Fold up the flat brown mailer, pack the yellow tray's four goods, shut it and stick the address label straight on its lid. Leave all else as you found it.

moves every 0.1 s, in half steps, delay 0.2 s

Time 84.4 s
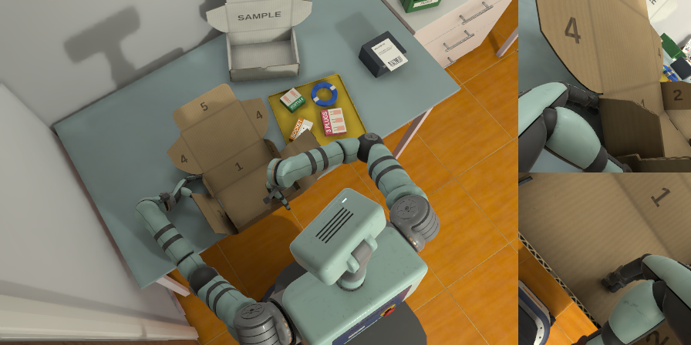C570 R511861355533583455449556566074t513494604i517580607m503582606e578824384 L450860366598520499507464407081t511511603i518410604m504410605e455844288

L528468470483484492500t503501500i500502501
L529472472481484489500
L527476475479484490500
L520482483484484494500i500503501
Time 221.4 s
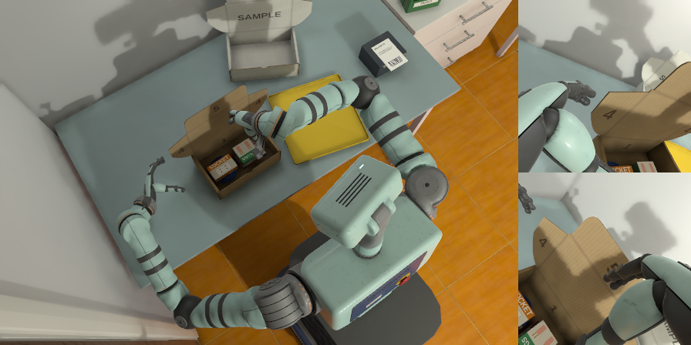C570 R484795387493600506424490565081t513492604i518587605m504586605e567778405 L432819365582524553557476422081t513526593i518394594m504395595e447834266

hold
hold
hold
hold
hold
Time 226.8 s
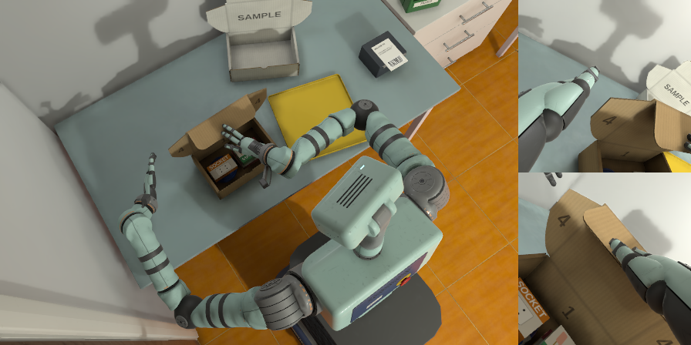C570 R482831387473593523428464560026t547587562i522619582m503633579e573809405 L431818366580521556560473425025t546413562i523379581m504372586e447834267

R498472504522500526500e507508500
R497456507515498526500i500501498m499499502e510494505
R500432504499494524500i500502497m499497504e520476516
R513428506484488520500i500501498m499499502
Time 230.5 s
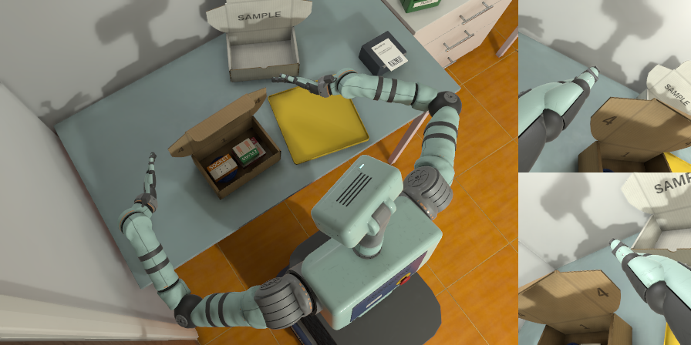C570 R514818425420521444450527582024t547587562i522618585m503629585e632807407 L431818367580521556560473425025t546413562i523379581m504372586e447834267

Re454596466
Re443592460
Re432584458
Re422576453
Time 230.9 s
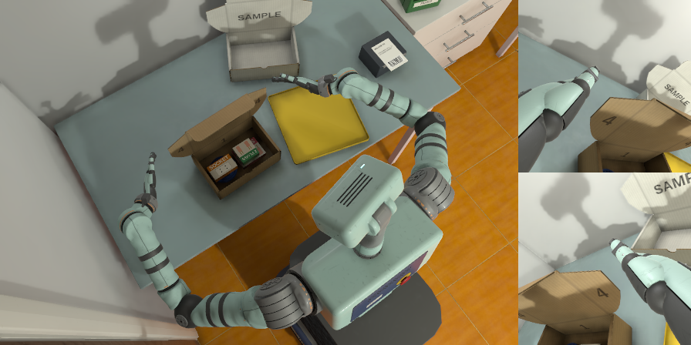C570 R514818425420521444450527582024t547587562i522618585m503629585e625827400 L431818367580521556560473425025t546413562i523379581m504372586e447834267

R501496497e412566449
Re405552449
Re415534457
R499498498
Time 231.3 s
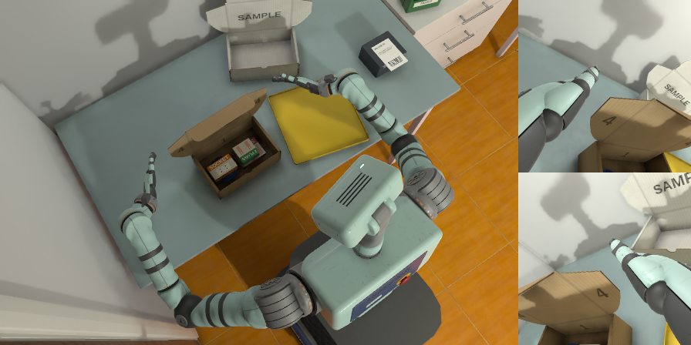C570 R515817425420521444450527582024t547587562i522618585m503629585e609844390 L431818367580521556560473425025t546413562i523379581m504372586e447834267

hold
hold
R503496498
hold
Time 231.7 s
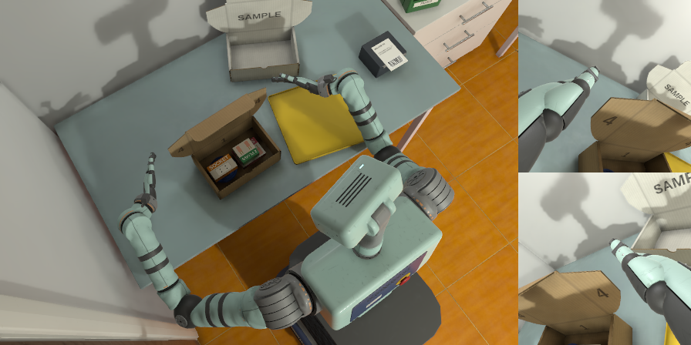C570 R514818425420521444450527582024t547587562i522618585m503629585e599848384 L431818367580521556560473425025t546413562i523379581m504372586e447834267

Le514518525
Le529536545
Le535540558
Le539534563
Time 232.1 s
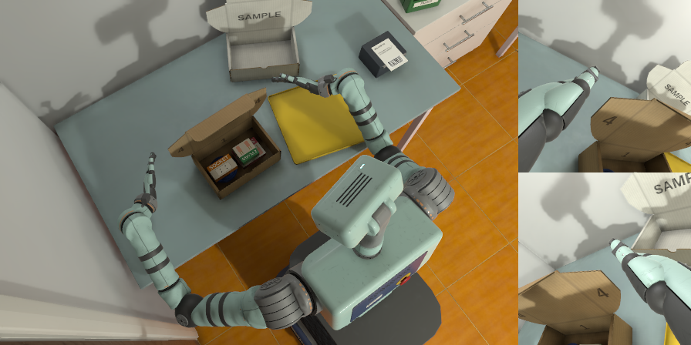C570 R514818425420521444450527582024t547587562i522618585m503629585e599848384 L431818366580521556560473425025t546413562i523379581m504372586e448836269

Le537526564
Le525514546
hold
hold
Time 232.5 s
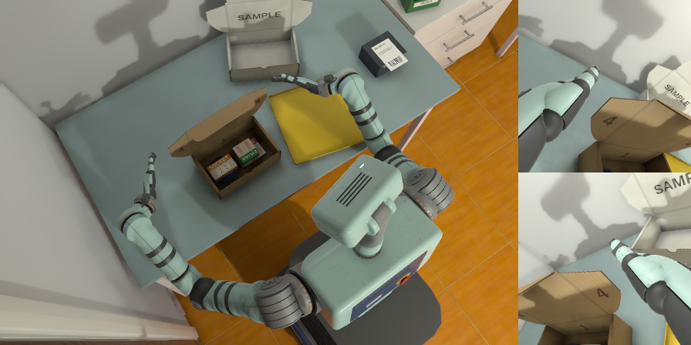C570 R514818425420521444450527582024t547587562i522618585m503629585e599848384 L431818367580520556560473425025t546413562i523379581m504372586e456843281

R496500500 L503498505
R461512513 L503512541
R425526524500498500500e432486501 L503526579500502500500
R408534531500496500500e421478503 L504534598498504501500
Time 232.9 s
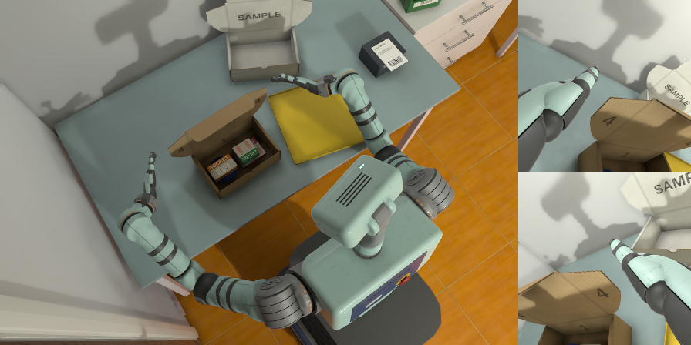C570 R514818425420521444450527582024t547587562i522618585m503629585e599848384 L432818367580521556560473425025t546413562i523379581m504372586e458844284

R409532525500496500500 L507532596498504501500
R433522500e462482503 L524520563
R463510472e492500495 L542508528501498502500
R487502454503510501500e509520480 L551502498501492502500
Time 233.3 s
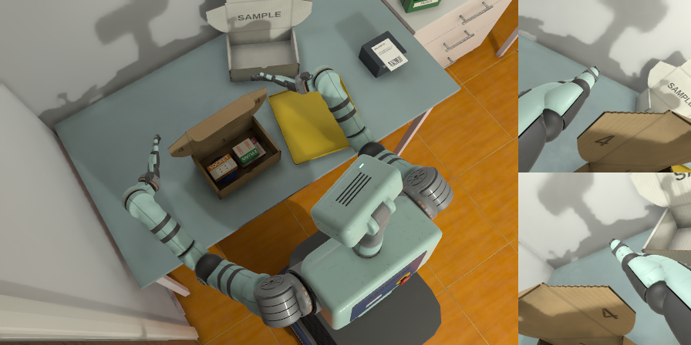C570 R496825431422521441447527580024t547587562i522618585m503629585e584844386 L432825386582521554557473423025t546413562i523379581m504372586e460840298

R500500445500518500500e518532469 L553500482500484500500e547546481
R497500444500524500500e520532465 L551500484500474500500t502501500
R486504449500532500500e511530462 L552504495500468500500e556544476
R473506458500536500500e493524459 L551508512499466498500t502501501e550536477
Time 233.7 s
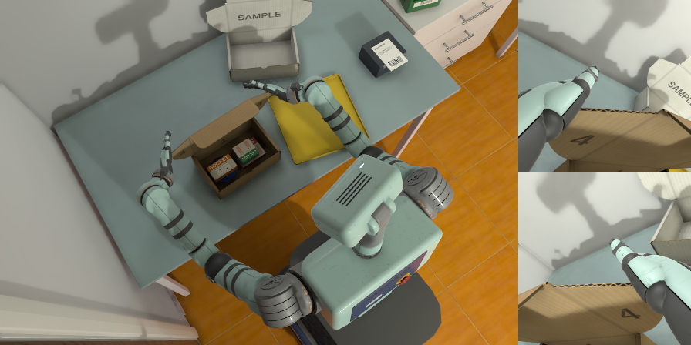C570 R491827423418521447453527584024t547587562i522618585m503629585e586847382 L441827388578521559562473427025t547413562i523379581m504372586e467846297

R467506467498534501500t499500500e478518459 L546508523499466498500t502501501e545528488
R475504480498520501500e481510474 L528504518502480499500e529516498
L512500507502494499500t498499500e510504501
Rt499500500
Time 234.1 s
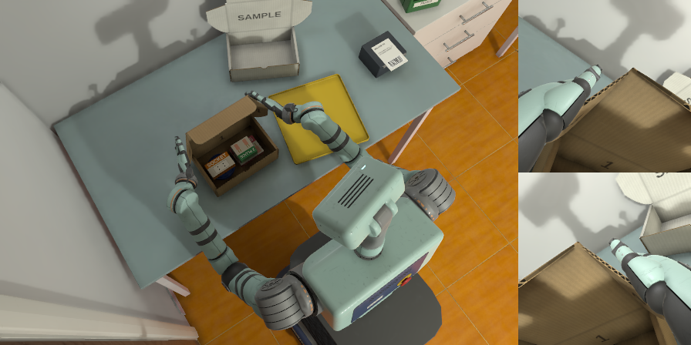C570 R487828415407522469475527593024t547587562i522618585m503629585e586853373 L450828389561521577579473445027t550414562i523379581m504372586e478855293

R499498498t500500501
R496498498501502502500t501500500 L504500502t496498500
R481498489501506509500t499501500e492504488 L516500514509496499500e514506500
R467500478501512516500t499500500e488506482 L529502526515490497500t495498500e525512498
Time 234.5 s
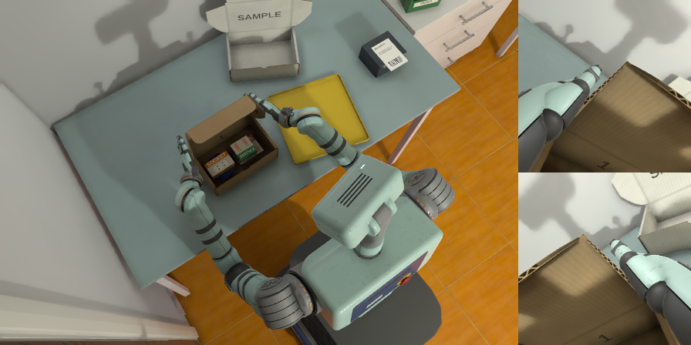C570 R485828414406521472478527594024t546587562i522618584m503629585e585853372 L452828390558521579581473447026t549414562i523379581m504372586e479855292

R468500473500512514500t499500500e490506480 L533502522513490494500e522512493
R479502468499508510500t499500501e496506483 L534500509508492495500e514510484
R491508463504504509500t499499503i500501498e513508491 L534508494510498501500t498500502i500501501e504510469
R498514461510498508500t497499503i499497502e531510499 L533516485512504507500t498501504i500502502e500512455
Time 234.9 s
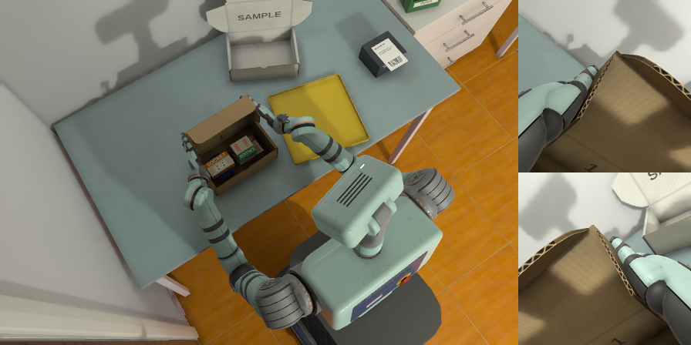C570 R481828412403514479483525595024t548588560i523619583m503629585e584855369 L456828394554513583583475450023t546411559i523379581m504372586e483857291

R503520460513492506500t498498504i498497503e539506508 L532520484511508510500t498502506i499502502m500501501e498510456
R504522462514488503500t497498505i497497503e539504513 L532524484508512512500
R503526465515482497500t497498506i496497502e537498521 L530526483503516515500t497502507
R503526467516478492500t498497507i495497502e538490533 L526526485499522517500t496503508i496503503m499501502
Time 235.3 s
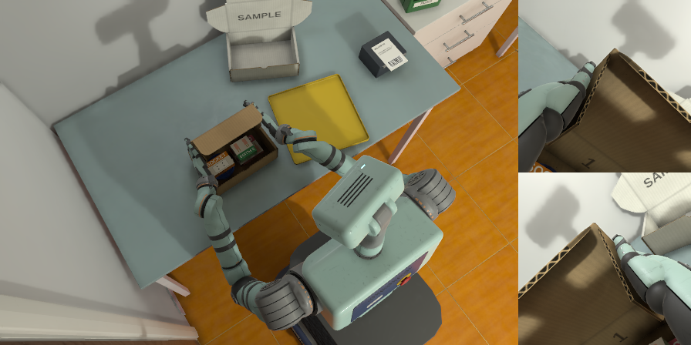C570 R483830406402508483485517597024t548589558i525622580m503629585e591857367 L460830390551508586585483451024t547410557i525377578m504371585e484860282

R503528472518476488500i495497502e539480549 L523528488495526522500t496503509i495503504m498501502
R503528475522472486500t498497508i494497502 L521530489493528526500t495503509i495504504m498501502
R501528476522470483500t497496509i494496502 L521528491491528527500t496504510i495504504
R500526478523470480500t496496510i494496502 L519528492490528528500t496505511i495505504m498501501
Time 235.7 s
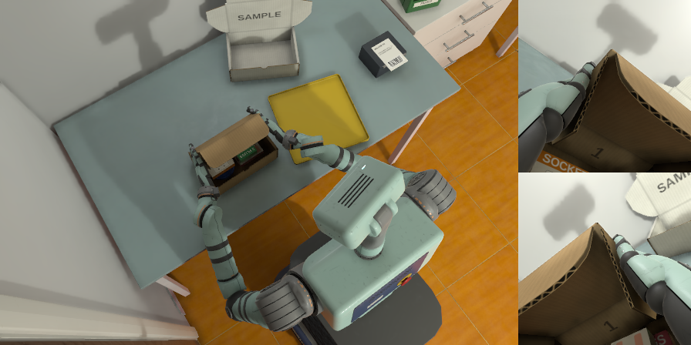C570 R488835402404514475475503597024t548589557i526622579m503629585e601857372 L462835383558513581582497442024t547410557i525377578m505370585e479859271

R500524481522470479500t497495511i495497500 L517526494488530529500t496505511m499502502
R499520484524470478500t498494513i497499499 L516524495485530529500t498506512
R500520486524470475500i500500501 L513522494486530530500t500507513i499505502
R501520483526470474500t501492514i503502501m501500501 L513522494486532533500t501508513i500503502m499502503
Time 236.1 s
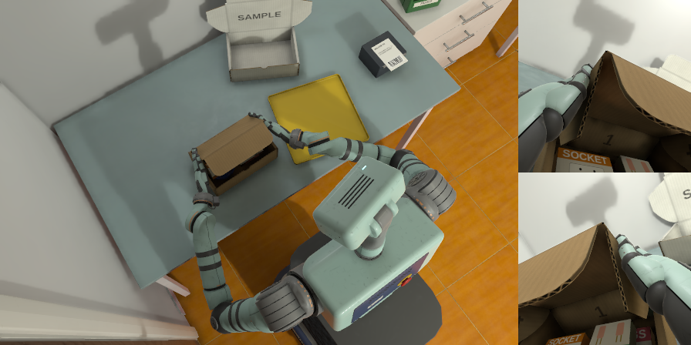C570 R493840400411528464460489591020t545591556i520619581m503629585e611849383 L462840378564528571572511431021t543409557i521380581m503370584e468854263

R502518484527472475500t503491514i503501501 L513520494486532533500t503509513i500501500
R503512486528472477500t507489514 L512516492488530534500t510510512i502498500m501503503
R505510485529470479500t511488513i501500500m501498503 L512514492490530535500t513511511i503496498m503503503
R505512485529470479500t515488511m501497503 L512514492490528535500t516511509i502498500m503504504
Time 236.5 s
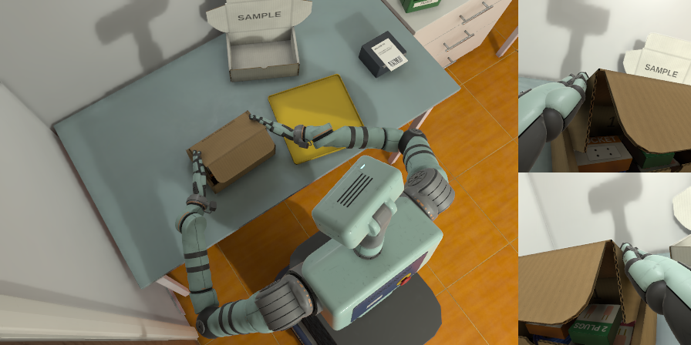C570 R496845400421546459445480581021t534593559i521621581m503631583e617838395 L461844375567545559557520420019t531408560i519384583m501369583e460847260

R505516485531474478500t518488510m500499501 L513516491491526537500i501499500m504504504
R504518483534478478500t520489507 L515520493490524540500t521510505m503503503
R509522492535486480500t517492500 L503522491494516539500t517507500i501499499m501499498
R511524495533492485500t512496497 L500524488500508536500t513504497m500498496
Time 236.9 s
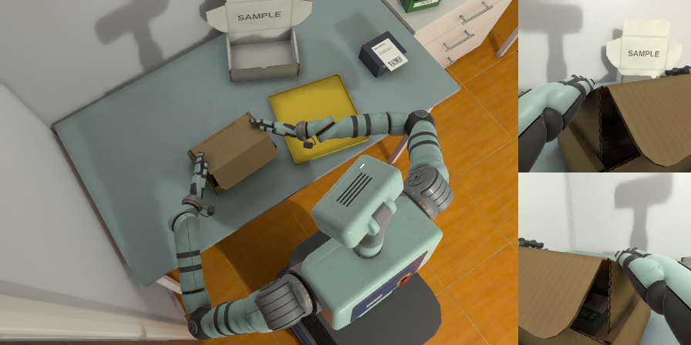C570 R500848399434562458431472567027t538585570i522621581m504628587e618824404 L461848371563562547538528412026t538415570i522380582m503374589e455843260

R509514496521496491500t510498496 L501516490500504522500t511503496m500497496
Rt503502496 L501506494498502508500t508501496m499498496
R503498501502500499500t498506495 L502500499t496495496m498498496e504504507
Rt496506496 Lt494494497m498498496
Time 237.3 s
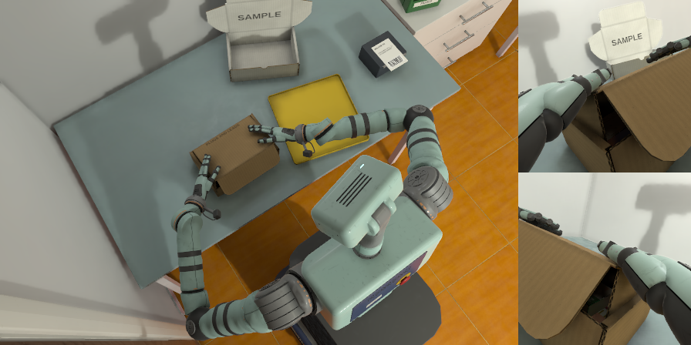C570 R501854398444576468424467555034t555578569i522621581m504629586e617821405 L460853370550576542525534409033t555422569i523380581m505373589e454842259

Lt493493496m498498495
Rt494504498 Lt493494497
Rt494503499 Lt493496499m499499497
L499498498t495497499m500499500
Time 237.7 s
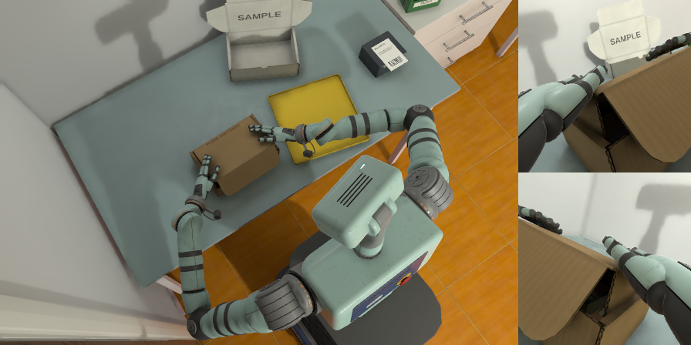C570 R502854398444577469423467555029t553584564i522621581m504629586e617821405 L460854370549577541524534409028t553417564i523380581m504372587e455842259

Rt497502500
Lt498499500
Lt499500500
Rt500500499
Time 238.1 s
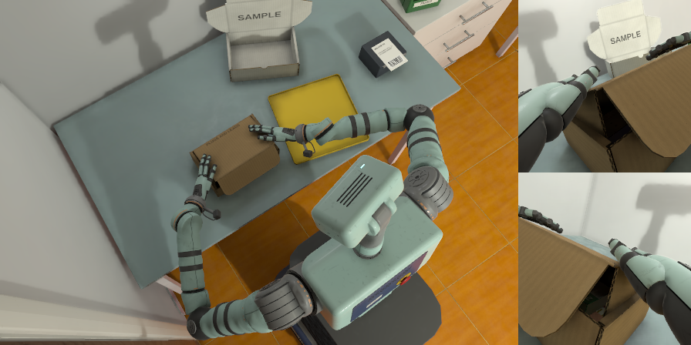C570 R502854398444577469423467555025t547587563i522621581m504629586e617821405 L460854370549577541524534409025t547412562i523380581m503370585e455842259

Rt500500499 Lt501501500
hold
Rt499501500e500528486 Lt500500501
R501496497e501550473 Lt502501501
Re499554469 Lt501500500
Rt500500501e498546471
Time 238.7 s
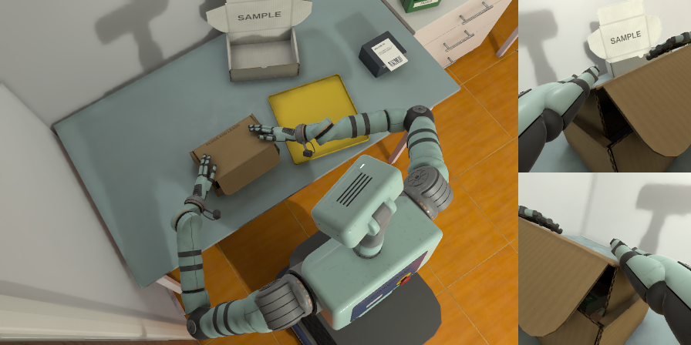C570 R502854398444577469423467555025t546588562i522621581m504629586e618823404 L460854370549577541524533409025t547413562i523380581m503371586e455842259

Rt501499500 Lt499500500
Lt499500500
Lt499500500
hold
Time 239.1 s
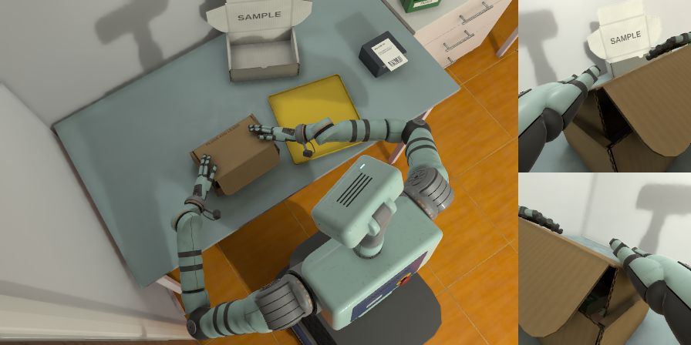C570 R502853398444577469423467555025t547587562i522621581m504629586e618832399 L460854370549577541524534409025t548413562i523380581m503371586e455842259

Rt498501500 Lt499500500
R500486504492500498500 L498486504496500493500
R498468511478498495500 L491468508488504482500
R496458517468496492500t501500500 L486458511481506474500t501500500
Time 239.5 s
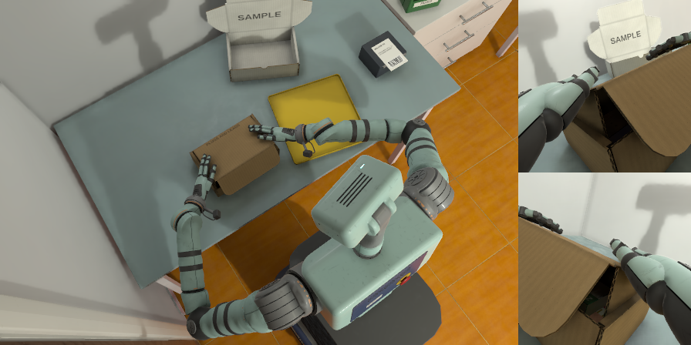C570 R502853398444577468423467555024t546588562i522621581m504629586e618832399 L460854370550576541524533409025t546413562i523380581m503371586e455842259

R497454521466496491500 L484456513480504473500
R499454520468496492500 L487454513480504473500
R500452519468496492500 L487454513480504473500
R505454518484498494500 L490462518478502476500
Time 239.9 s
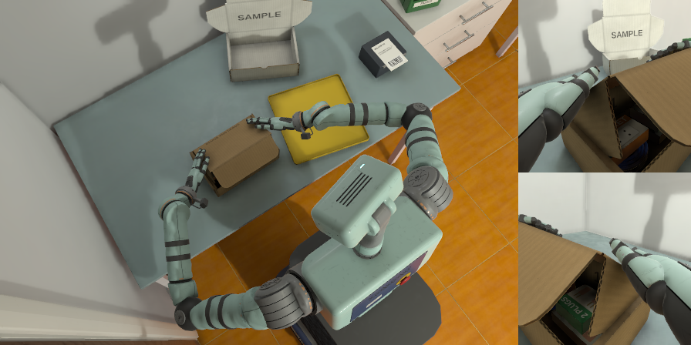C570 R501845402450570450421485559025t547588562i522621581m504629586e616820406 L457845372565570529526515405025t547413562i523380581m503371586e448834265

R511458521509500496500 L495474529475496483500
R516462521525502498500 L499484539471490488500
R520462523532502498500 L501488542468488492500
R520462523535502499500 L501490542468490492500
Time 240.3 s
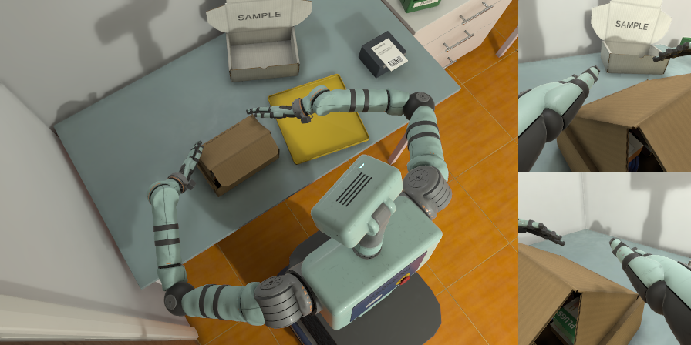C570 R502836407453570447420491559025t547588562i522621581m504629586e615810410 L455838377576562517527493404025t547413562i523380581m503371586e442826275

R519464521535502499500 L501490542470490491500
R517468508532496498500 L501490542470488491500
R517470489529488498500 L502490544468488492500
R518472472526482495500 L501490542468490492500
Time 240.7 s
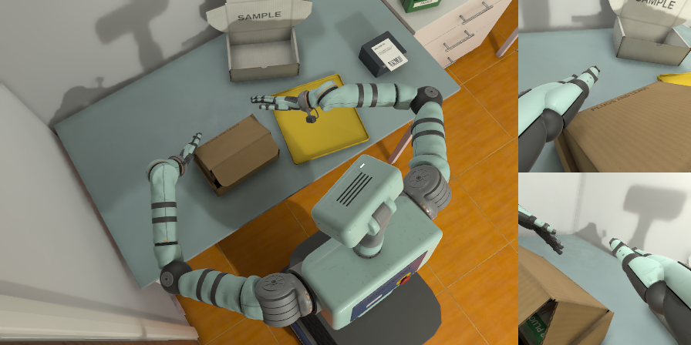C570 R506829412453582467420477555025t547588562i522621581m504629586e619804411 L455837387580559508533468411025t547413562i523380581m503371586e440817288

R516476459524478494500 L501490542470490491500
R516478451524474494500 L501490542470488491500
R515476450523474495500 L501492542468488492500
R511478447522474493500 L504492543472488494500
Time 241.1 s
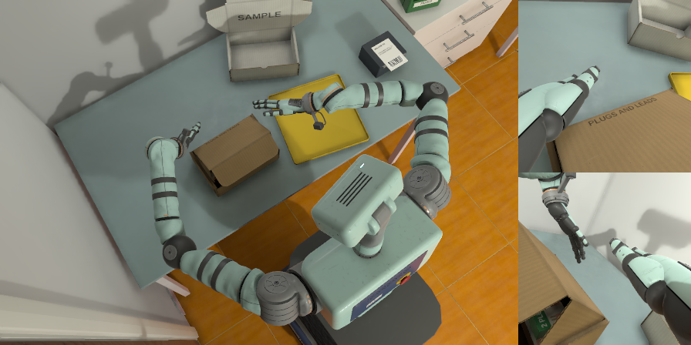C570 R509824406460589479412470538025t547588562i522621581m504629586e621799412 L455835397584554501536445425025t547413562i523380581m503371586e442809303

R506482446522474493500 L507494541476484496500
R489490438521474496500 L506496527484486498500
R467502426521474499500 L504496509
R451510417520474501500
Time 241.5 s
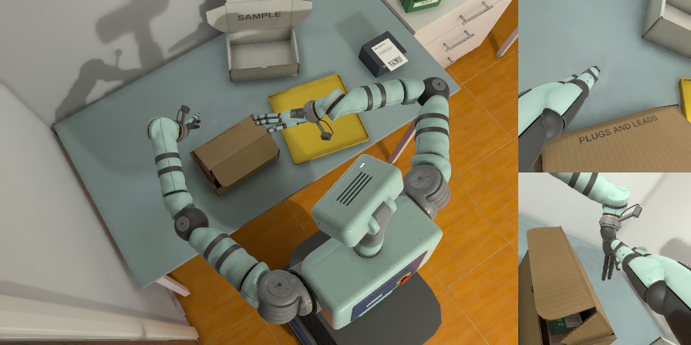C570 R511820396468594488406469515025t547588562i522621581m504629586e620794413 L456834406587549499539429442025t547413562i523380581m503371586e451800320

R445514414520476501500 L500498496
R459510436514482500500
R483502470
hold
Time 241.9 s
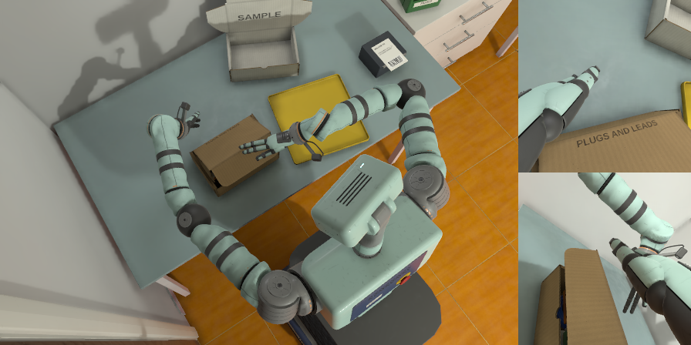C570 R501823379469595496405469492025t547588562i522621581m504629586e605798414 L456834407587549500540428443025t547413562i523380581m503371586e453799322

hold
hold
hold
R499498498
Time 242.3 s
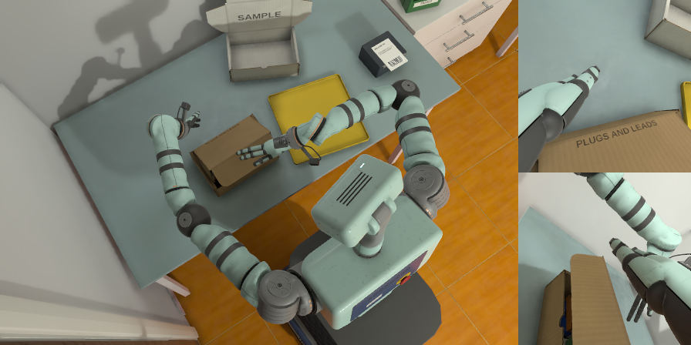C570 R500823377469595497405469490025t547588562i522621581m504629586e601798414 L456834407587549500540428443025t547413562i523380581m503371586e452799322

R499498498 L503496493
R499498498
hold
hold
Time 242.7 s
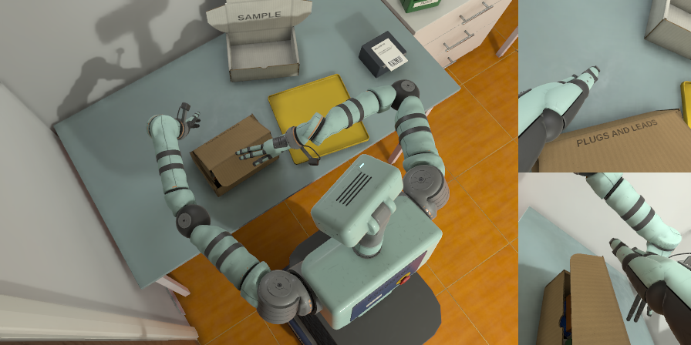C570 R500824377469595496405469490025t547588562i522621581m504629586e601798414 L456834407587549500540428443025t547413562i523380581m503371586e452799322

hold
Lt504502501i499502502
Lt516517510i498506506m500507506
Lt517541526i497517516m500516513
Lt498564537i496525519m500528516
Lt462576533i497525516m500527512
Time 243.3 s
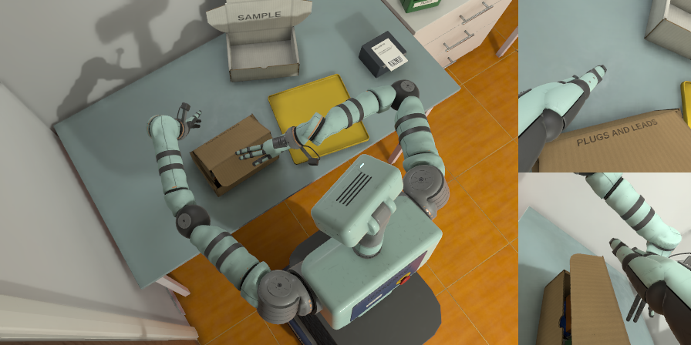C570 R499824377469595496405469490025t547588562i522621581m504629586e601798414 L456834407587549500540428443030t557421568i521384585m503375590e452799322

Lt450562518m500521507
Lt464532505m500512503
Lt485516497
Lt492507498m500503500
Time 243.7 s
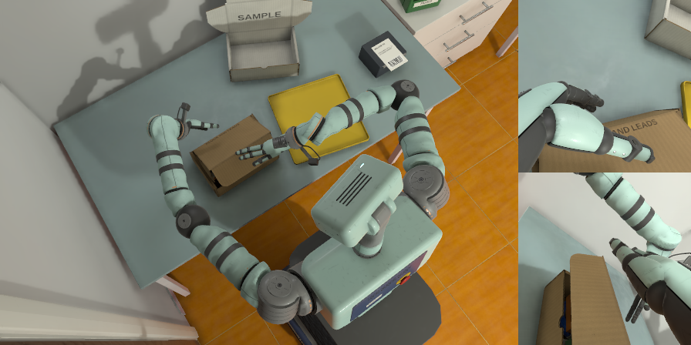C570 R499824377469595496405469490025t547588562i522621581m504629586e601798414 L456834407587549500540428443080t525500606i518410604m503406605e452799322

R506522487 L505512490497500499500
R512560471 L511534481496502498500
R513576468 L514544477496504498500
R510570475 L511542476496504498500
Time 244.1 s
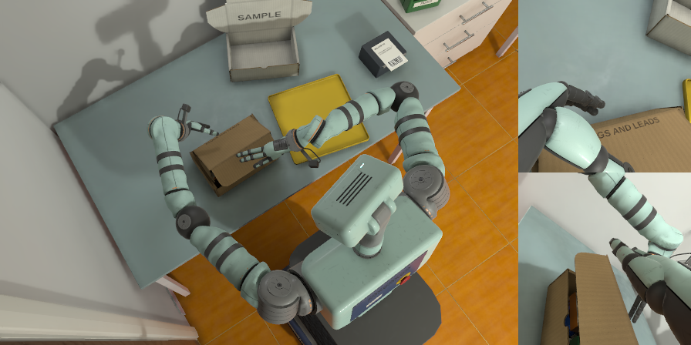C570 R500828375469595497405469490025t547588562i522621581m504629586e601800413 L457837405587549499540428444081t513510603i518411604m503410605e452800321

R504556488 L511532481
R498542504 L510518486503502501500
R492532513 L506506491504500502500
R489528516 L503500493
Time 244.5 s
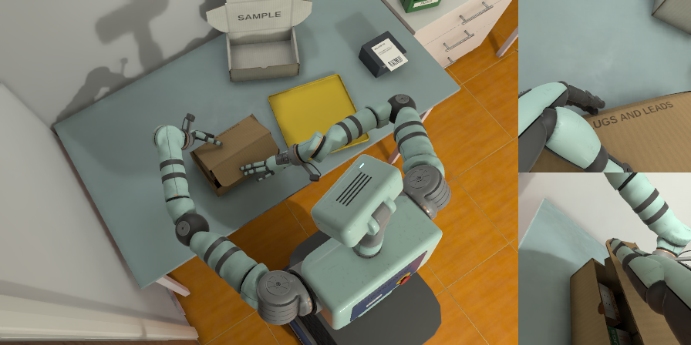C570 R501842372469595496405469490025t547588562i522621581m504629586e602813410 L459845402588548496538426444081t513510603i518411604m504410605e451806318

R488526518 L503500493503500501500m499501501
R485524521m499499501 L504500495504500502500
R490526514m498499501 L506502494509500506500m498501501
R498530501m497498502 L506504491514500510500m498502501
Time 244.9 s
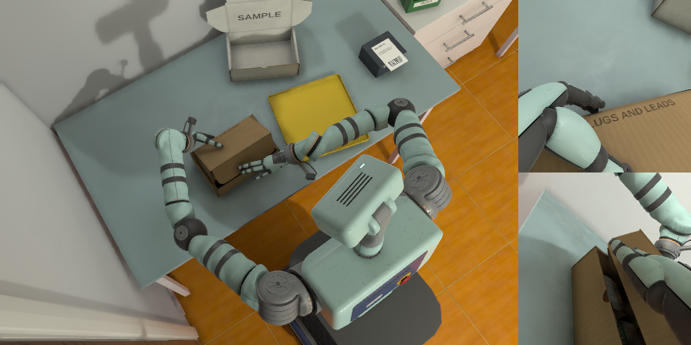C570 R499849376469595496406469490025t547588562i522621581m505630584e602816409 L459846401587549498539429442081t513510603i518411604m505409605e449808315

R504534495m496497503 L507504488518500512500m498502501
R506534494 L508504490520500513500
R504524495m495497503 L506502491515500509500m497502501
R501510497m495498503
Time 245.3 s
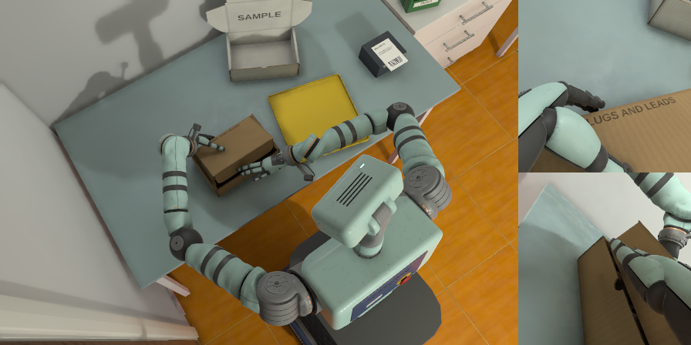C570 R498856376469595496406469489025t547588562i522621581m506629585e603820407 L460847400582556504545439434081t513510603i518411604m504409605e446811309

Rm495497503 Lt499501500m498502500
Rm495498502 L503500498500500500500m498503500
Lt499502499
Lm498503500
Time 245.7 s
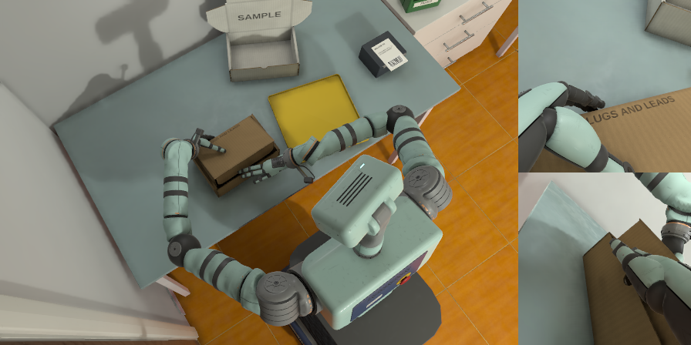C570 R499859376469595496406469489024t547588562i522621581m505628587e603822406 L460848399581558507546444431081t513510604i518411604m504409605e445812305

L506502494508500505500
L508506490518500512500t498501500
R512492492 L508508487524500518500
R527486480m495503497 L508510487526500519500t495499500
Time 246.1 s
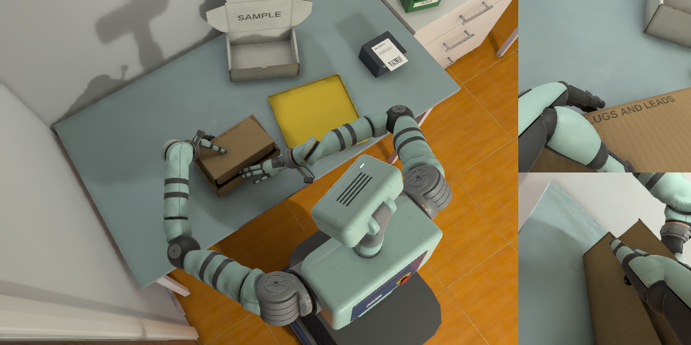C570 R499859376469595496406469489023t547588562i522621581m504626589e603822406 L460848399579560510548449429081t515512603i518411604m503411605e444813304

R543478489501502497500m496504496 L510510489527500516500
R559470514502500492500m497504495 L509512492524500515500t493499500m501499500
R568466535501500487500m499503497 L507514496518500512500
R573462546501500483500m502501499 L503514498510498508500t494499500m502498500
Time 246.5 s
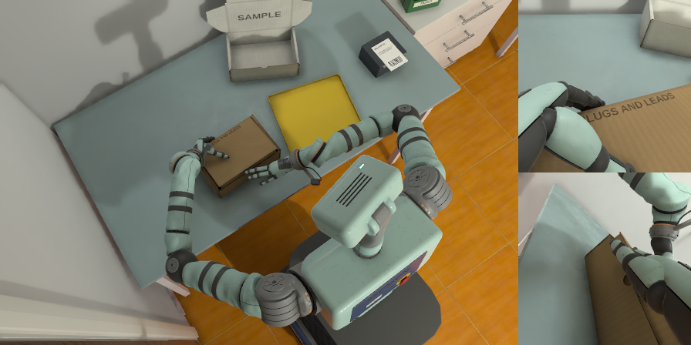C570 R506856374471596497405471490024t547588562i522621581m500628587e607822406 L461851397571567521553469421081t515511603i518411604m502412605e443819295

R574460552501500483500m503500501 L502494499505500504500m501499500
R575460554501500483500m503499501 L498466501t494499500
R556468538501500487500 L498444504503500501500
R526482514 L498436504t501500500
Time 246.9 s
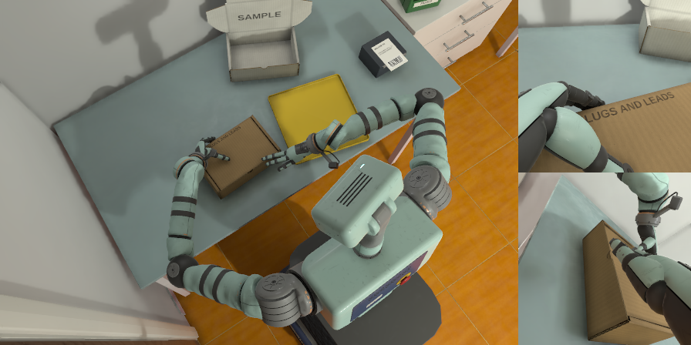C570 R521849385482598498402482489025t547588562i522621581m502630585e620805411 L462851397568569525554476420081t511511603i518411604m503411605e443821292

L498452501t503500500
Lt504500500
hold
hold
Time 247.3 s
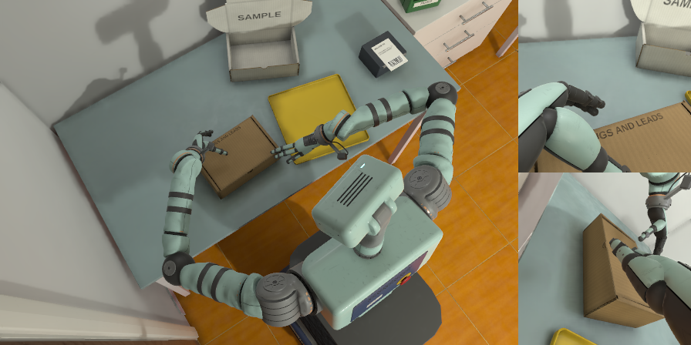C570 R527846388486599499402486489025t547588562i522621581m503629586e626797411 L461841398568569526555477419081t511510603i518411604m503411605e441816293

L502496499
R502496499
hold
L500496500
L501496502
hold
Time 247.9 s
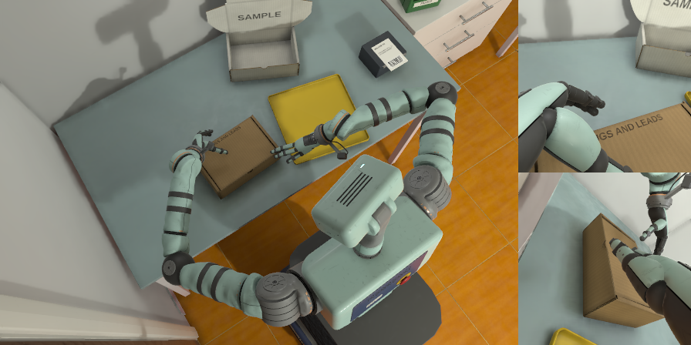C570 R527846389486599499402486489025t547588562i522621581m503629586e626796411 L461841399568568526555477419081t513510603i518411604m503411605e441816294

hold
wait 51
R501498497e500528496
Re504566488
Re503588479
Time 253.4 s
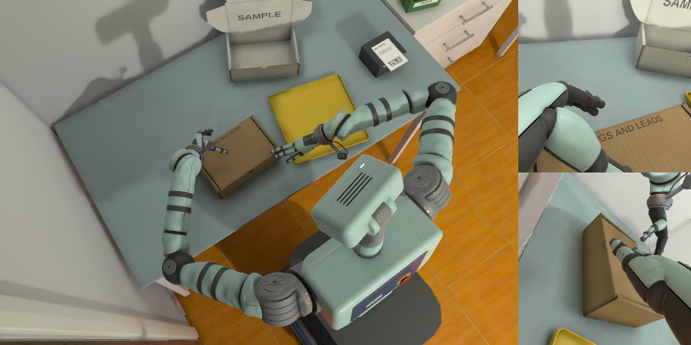C570 R527846389486599499402486489025t547588562i522621581m503629586e626796411 L461841399568568526555477419081t513510603i518411604m503411605e441816294

Re499594472
Re492598465
Re482600457
Re473600451
